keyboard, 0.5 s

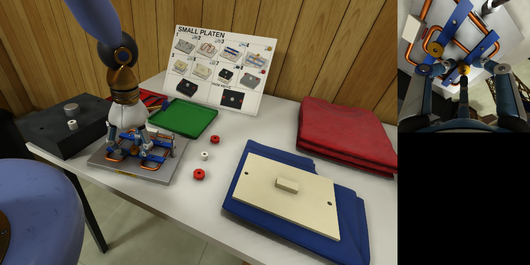R -147 367 406, 0 100 1, -7 1 -100, 37, tips 0 -26 147, 24 13 146, -23 13 147. Camera 416, 4 60 80, 100 -7 0

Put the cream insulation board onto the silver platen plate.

> d9 r44 s3 q4 z3 thumb 0 -2 0 index 1 1 0 middle -1 1 0
